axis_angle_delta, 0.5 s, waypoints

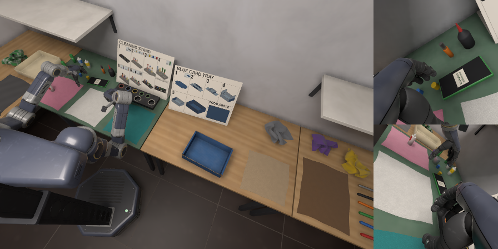R 466 -152 142, 16 19 -97, 63 74 24, 39, tips 15 20 124, 21 74 126, 4 74 126, -13 75 122, -27 76 109. L 676 109 115, 10 0 -100, -99 13 -10, 94, tips 15 8 124, 21 -101 125, 4 -101 125, -13 -102 122, -28 -101 104. Base. Camera -165 -575 1004, 50 -3 -86, 2 -100 5

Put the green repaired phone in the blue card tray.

right position: 0.0 0.0 0.0; gripper: 4.0; thumb: 0.0 0.0 0.0; index: 0.0 -0.1 0.0; middle: 0.0 0.0 0.0; ring: 0.0 0.0 0.0; little: 0.0 0.0 0.0
left position: 6.1 -3.9 -6.0; rotation: 0.03 0.63 -0.78 5.4; gripper: 9.1; thumb: 0.0 -0.2 0.0; index: 0.0 0.1 0.0; middle: 0.0 0.1 0.0; ring: 0.0 0.1 0.0; little: 0.0 0.1 0.0
base: 0.0 0.0 0.0
